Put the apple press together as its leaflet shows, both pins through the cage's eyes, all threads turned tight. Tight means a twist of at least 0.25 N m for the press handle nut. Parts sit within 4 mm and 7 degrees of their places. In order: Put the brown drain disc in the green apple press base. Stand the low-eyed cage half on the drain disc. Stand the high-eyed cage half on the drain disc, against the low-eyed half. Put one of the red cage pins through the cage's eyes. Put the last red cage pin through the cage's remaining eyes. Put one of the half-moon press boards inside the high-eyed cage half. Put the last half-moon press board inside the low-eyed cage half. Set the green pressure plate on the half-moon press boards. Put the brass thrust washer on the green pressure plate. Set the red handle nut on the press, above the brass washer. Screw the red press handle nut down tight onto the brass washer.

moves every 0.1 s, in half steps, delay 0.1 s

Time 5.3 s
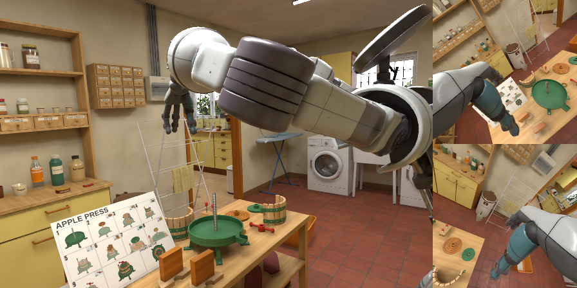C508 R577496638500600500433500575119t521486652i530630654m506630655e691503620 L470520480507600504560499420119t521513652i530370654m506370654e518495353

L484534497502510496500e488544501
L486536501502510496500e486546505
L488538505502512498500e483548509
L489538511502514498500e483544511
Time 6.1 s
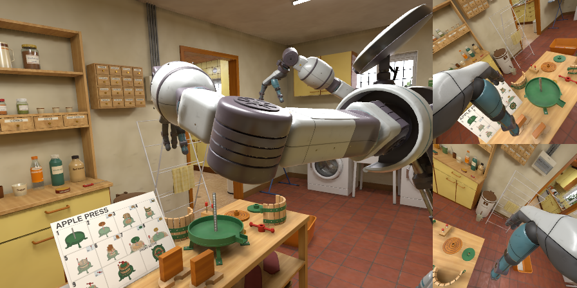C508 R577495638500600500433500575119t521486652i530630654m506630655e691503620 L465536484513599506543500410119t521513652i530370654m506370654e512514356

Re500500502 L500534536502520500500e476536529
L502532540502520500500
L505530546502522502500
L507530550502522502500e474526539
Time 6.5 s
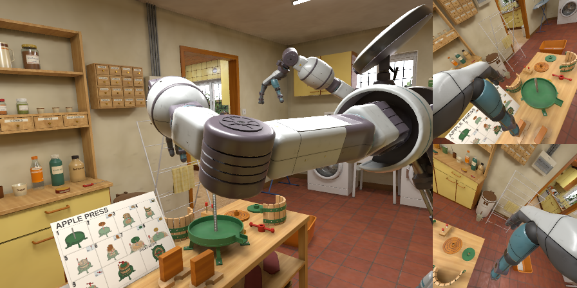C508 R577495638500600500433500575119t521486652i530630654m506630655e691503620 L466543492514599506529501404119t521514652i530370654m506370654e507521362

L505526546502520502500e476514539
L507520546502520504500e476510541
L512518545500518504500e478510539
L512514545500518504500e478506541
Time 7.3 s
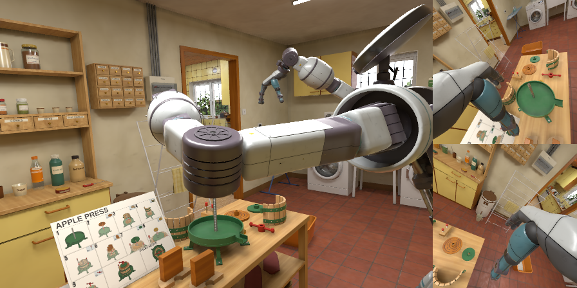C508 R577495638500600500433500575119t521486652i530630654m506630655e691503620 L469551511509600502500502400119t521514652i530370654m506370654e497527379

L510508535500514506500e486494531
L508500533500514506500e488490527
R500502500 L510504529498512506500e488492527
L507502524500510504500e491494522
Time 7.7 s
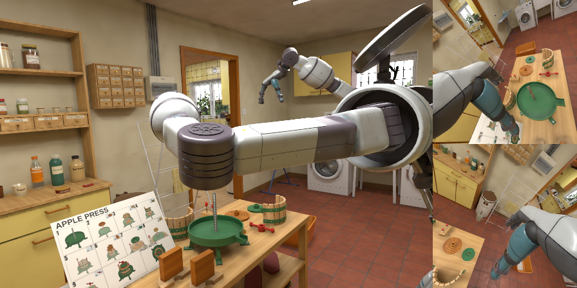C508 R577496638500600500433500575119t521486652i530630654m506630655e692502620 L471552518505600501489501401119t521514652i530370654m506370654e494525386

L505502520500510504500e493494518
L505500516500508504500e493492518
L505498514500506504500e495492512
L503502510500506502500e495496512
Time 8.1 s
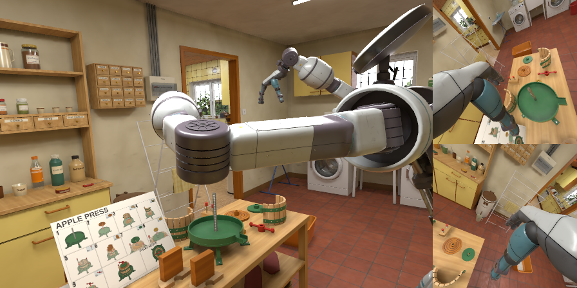C508 R577496638500600500433500575119t521486652i530630654m506630655e691503620 L472553523501600500483500402119t521514652i530370654m506370654e492524391

L502498508500504502500e498496508
hold
L500500502
L500502500
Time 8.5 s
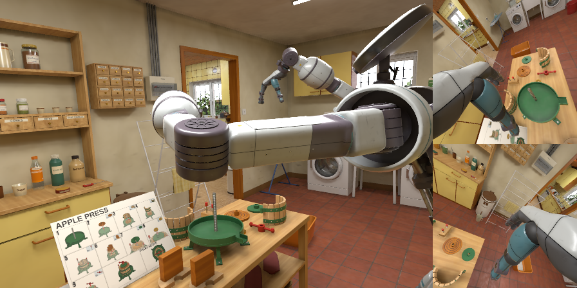C508 R577495638500600500433500575119t521486652i530630654m506630655e692503620 L473552524500600500480500402119t521514652i530370654m506370654e491523393

hold
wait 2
Ri499500500m500492500
Ri496500500m500468494
Ri493500499m501439471
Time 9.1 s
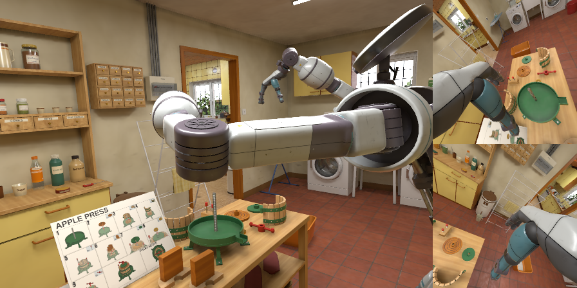C508 R577496638500600500433500575119t521486652i530630654m506628654e692503620 L473553524500600500480500402119t521514652i530370654m506370654e491523393

Ri493500499m502437446
Rm502462453
hold
Rm501497491
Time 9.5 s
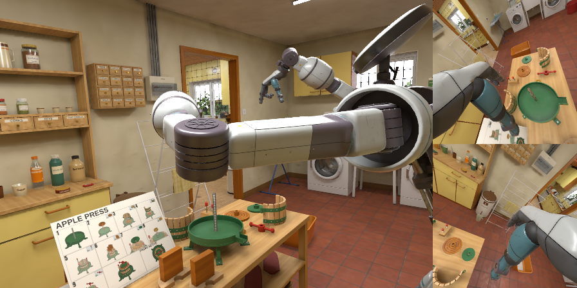C508 R577496638500600500433500575086t521486652i522629653m508557605e692503620 L473553524500600500480500402119t521514652i530370654m506370654e491523393

Rm501499493
hold
Rm500500497
hold
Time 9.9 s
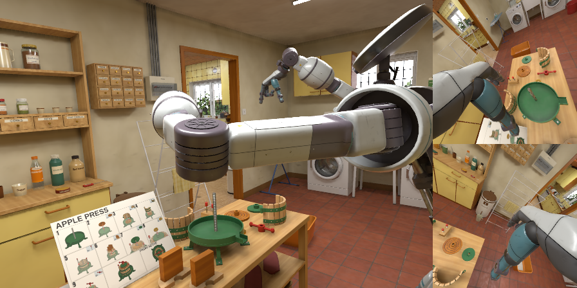C508 R577496638500600500433500575085t521486652i522629653m509554594e692503620 L473553524500600500480500402119t521514652i530370654m506370654e491523393

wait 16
R492522498498500502500t500501500i500493502
R482548495498500504500t500504501i500489502
R470578492496500506500t500507501i500487501
R463594488494500508500t500509501i500488500
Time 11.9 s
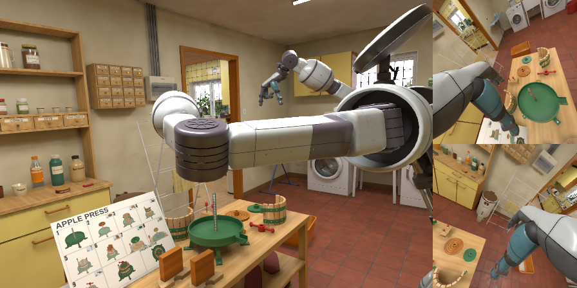C508 R575501638499600499434500575080t522488652i522623654m508554593e692505620 L473553524500600500480500402119t521514652i530370654m506370654e491523393

R459608488492500508500t500511501i500490500
R457610488492500508500t500511500i500490500
R457612486491500510500t500511500i500489500
R457612484493500510500t500511500i500489500
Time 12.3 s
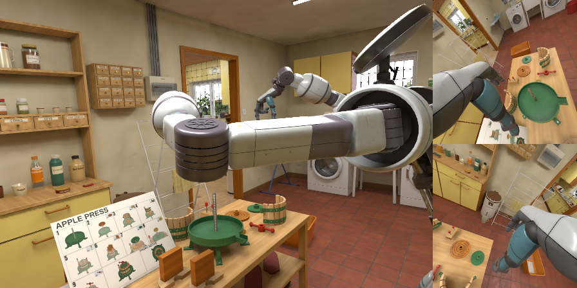C508 R566522635494600494434501575060t522501654i522608655m508554593e692517621 L473553524500600500480500402119t521514652i530370654m506370654e491523393

R457614486493500510500t500510500i500495500
R457612486491500510500t500511500i500496500
R457614488491500510500t500499500i500499500
R457612488491500510500t500506499i501489499m500500498
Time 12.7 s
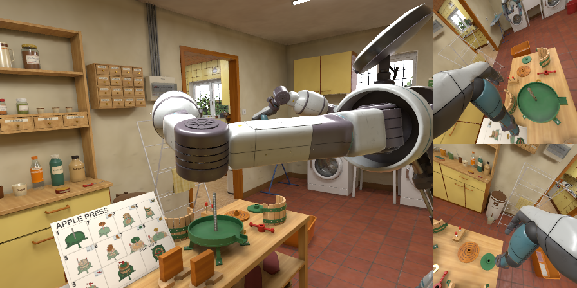C508 R557546632487599488434500575042t522514653i522598654m508554593e691530621 L473552524500600500480500402119t521514652i530370654m506370654e491523393

R459614486493502510500t499500500i500499500m500500499
R459612486493502510500t500504500
R457612486493500510500t500503500m500500501
R457612486493500510500
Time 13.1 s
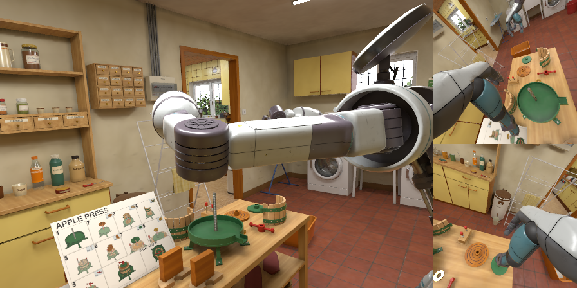C508 R547571629481597483434501575038t521516653i522595654m508554592e688543619 L473553524500600500480500402119t521514652i530370654m506370654e491523393

R457614488493500510500
R457614486491500512500
R457612488491500512500
R457612488493502510500
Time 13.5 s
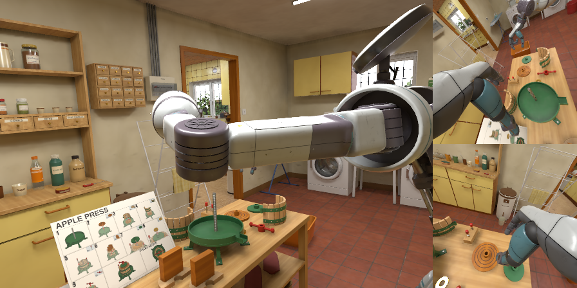C508 R537595625475594477434501575036t521519653i522596654m508554593e684556616 L473553524500600500480500402119t521514652i530370654m506370654e491523393

R457612488493502510500
R457614486493500510500
R461606488493500510500
R464594490496502508500
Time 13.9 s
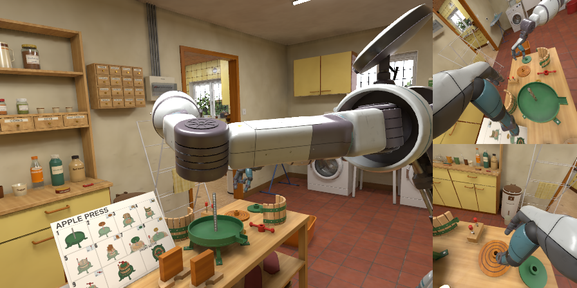C508 R527619622469591471434501575036t521519653i522596654m508554593e678569611 L473553524500600500480500402119t521514652i530370654m506370654e491523393

R476572495498502506500
R490548497
R498524500
hold
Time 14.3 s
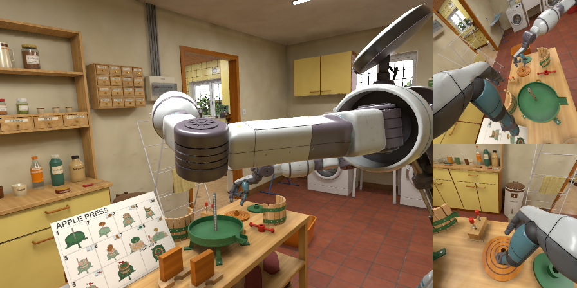C508 R522635620465588469434501575036t521519653i522596654m508554593e673577607 L472553524500600500480500402119t521514652i530370654m506370654e491523393

hold
hold
hold
R500516500t500503500i500497500
R500534500t500505500i500495500
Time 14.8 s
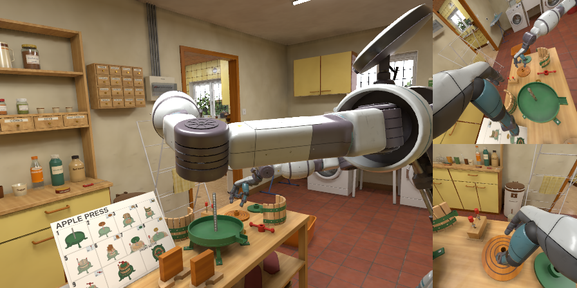C508 R522636620465588469434500575036t521519653i522596654m508554593e673578606 L473553524500600500480500402119t521514652i530370654m506370654e491523393

R500548500
R498550500t500504500i500496500
R498544500t500504500i500496500
R500532500500500502500i501496500
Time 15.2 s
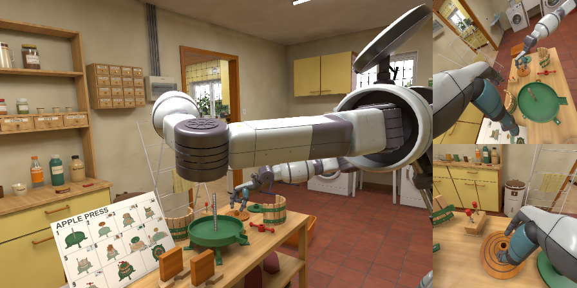C508 R522645620465588469434500575029t522524653i522592655m508554593e672581604 L473553524500600500480500402119t521514652i530370654m506370654e491523393

R502516500t500504500i501496500
Rt500504500i500496500
Rt500504500i500496500
Rt500504500i500496500
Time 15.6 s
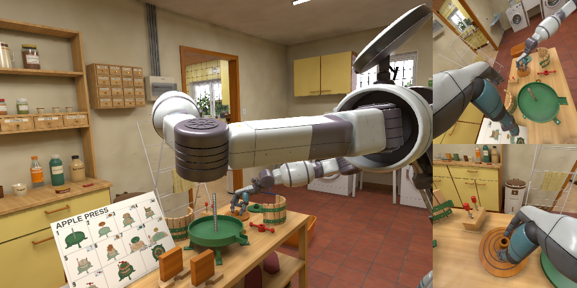C508 R522649620464588469434500575022t522528653i523587655m508554593e672583603 L473552524500600500480500402119t521514652i530370654m506370654e491523393

Rt500504500i501496500
Rt500504500i501496500
Rt499504500i500496500
Rt500504500i500496500
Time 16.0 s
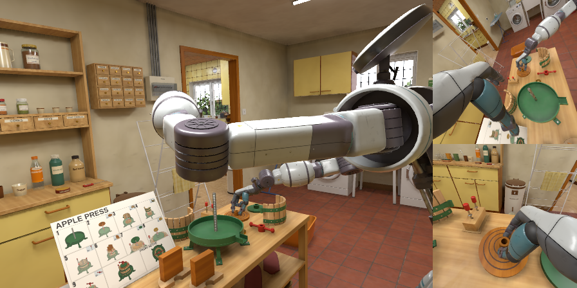C508 R522649620464588469434500575015t522533653i523582655m508554593e672583603 L473553524500600500480500402119t521514652i530370654m506370654e491523393

Rt500501500i500499500
Rt501505498i501495498m500500498
Rt501510497i501490497m500499496
Rt501511497i501490497
Ri501490498m500500496
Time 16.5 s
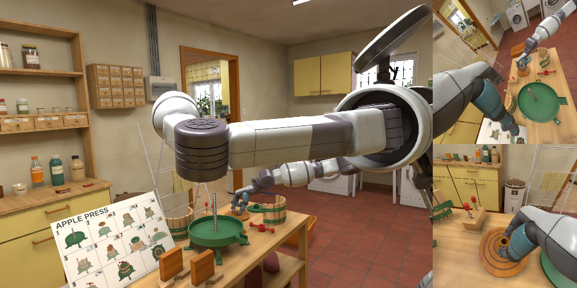C508 R522649620464588469434500575012t522535653i523580654m509554591e672583603 L473553524500600500480500402119t521514652i530370654m506370654e491523393

Rm500500496
Rm500500496
Rm500500496
hold
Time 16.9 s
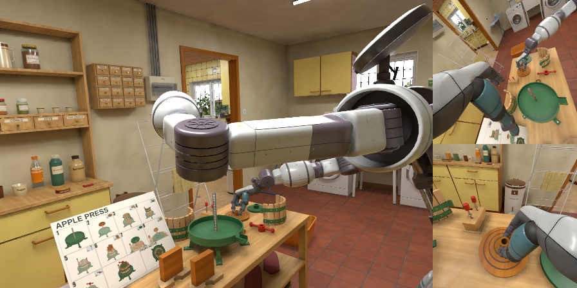C508 R522649620464588469434500575011t521535653i523580655m509554586e672583603 L473553524500600500480500402119t521514652i530370654m506370654e491523393

Rm500500496
hold
Rm500501497 Li502500500m501500500
Li503500500m502500500
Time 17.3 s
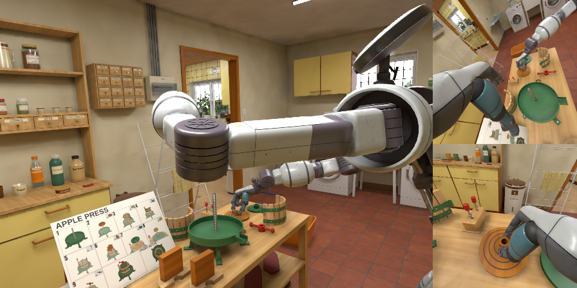C508 R522649620464588469434500575012t521535653i523580655m509554581e672583603 L473553524500600500480500402119t521514652i530370654m506370654e491523393

Li503500500m503500500
Rm500501499
hold
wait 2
R498476500
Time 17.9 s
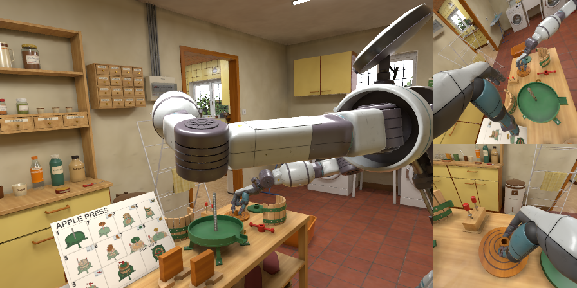C508 R522649620464588469434500575012t521535653i523580655m509556579e672583603 L473553524500600500480500402119t521514652i533371654m509370654e491523393

R496448498500498500500
R491416487500494500500
R485400477500492498500
R480386469500490500500
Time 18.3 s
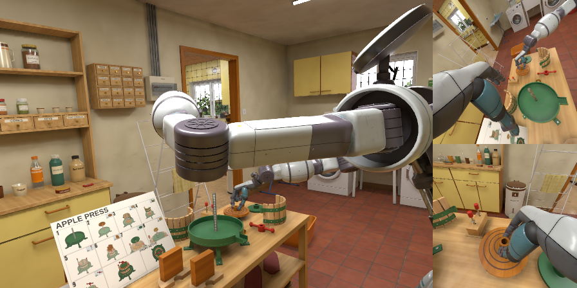C508 R521640619465588468433500574012t521535653i523580655m509556579e672579605 L473553524500600500480500402119t521514652i533371654m509370654e491523393

R478384467500488500500
R478384467500488500500
R478382469498488500500
R476384465498488498500
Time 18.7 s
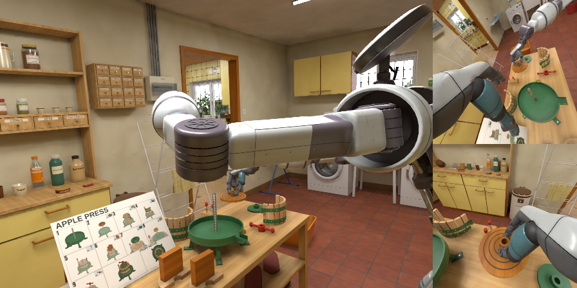C508 R517615612467588466427499569012t521535653i523580655m509556579e670569610 L473553524500600500480500402119t521514652i533371654m509370654e491523393

R472388458500486500500
R463400444500482500500
R454414431498478500500
R442436417500472500500
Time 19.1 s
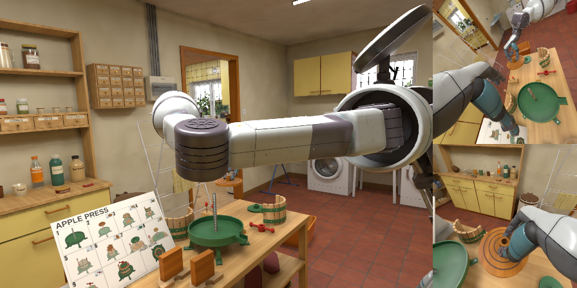C508 R511592603471588463421499561012t521535653i523580655m509556579e662559613 L473553524500600500480500402119t521514652i533371654m509370654e491523393

R437460406500468500500
R433482400500468500500
R433492400500468500500
R437498406500468500500
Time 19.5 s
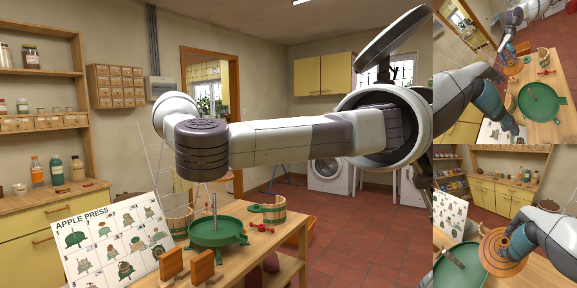C508 R498582583480588458409500541012t521535653i523580655m509556579e646555610 L473553524500600500480500402119t521514652i533371654m509370654e491523393

R445498415500472500500
R459498436500480500500
R472500456498486502500
R487500481
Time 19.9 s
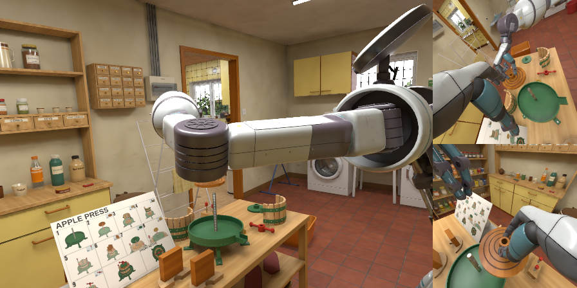C508 R487582565490589455402500522012t521535653i523580655m509556579e630554603 L472553524500600500480500402119t521514652i533371654m509370654e491523393

hold
R502498502
R502498500500500500500
hold
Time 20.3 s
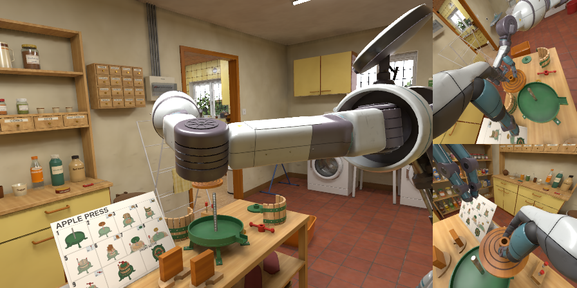C508 R485582562491588454402500519012t521535653i523580655m509556579e628555601 L473552524500600500480500402119t521514652i533371654m509370654e491523393

hold
hold
hold
R507500482
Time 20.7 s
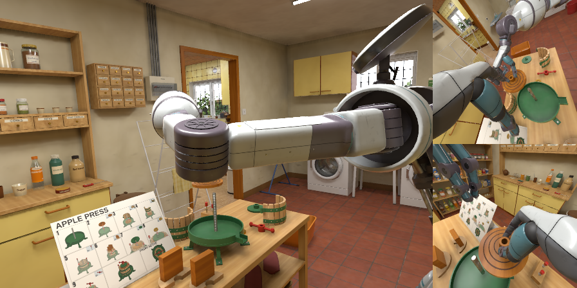C508 R485582562491588454402500519012t521535653i523580655m509556579e628555601 L473553524500600500480500402119t521514652i533371654m509370654e491523393

R514502461
R521504443
R523502437500500502500
R524502433
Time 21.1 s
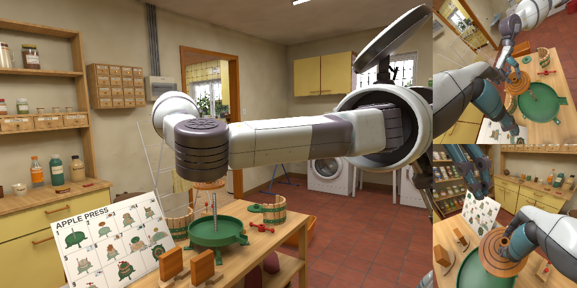C508 R488583555491588454402500519012t521535653i523580655m509556579e629556602 L473553524500600500480500402119t521514652i533371654m509370654e491523393

R523504437
R519510451
R512516469
R505520484
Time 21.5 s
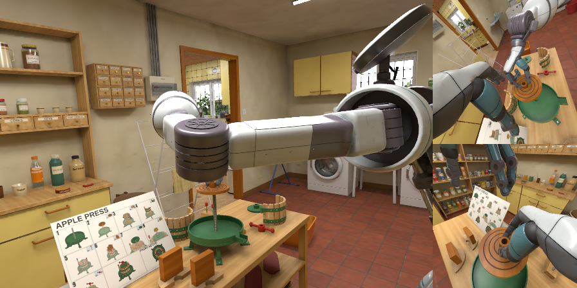C508 R492584542490588454402499519012t521535653i523580655m509556579e630558602 L473552524500600500480500402119t521514652i533371654m509370654e491523393

R502520494
R500520500
R500520502
R500512502
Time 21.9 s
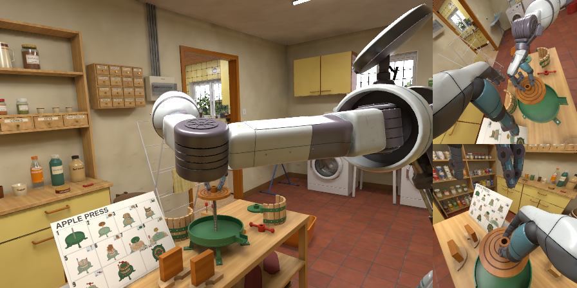C508 R493588540490588454402499519012t521535653i523580655m509556579e631560601 L473553524500600500480500402119t521514652i533371654m509370654e491523393

R500504500500500502500
hold
hold
R500520502
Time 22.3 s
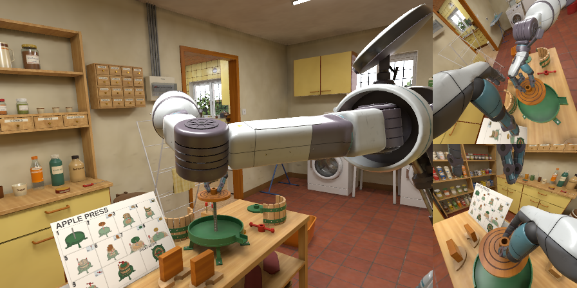C508 R493590540489588454402498519012t521535653i523580655m509556579e631562601 L473553524500600500480500402119t521514652i533371654m509370654e491523393

R500544502
R502566500
R500574500
R500580500
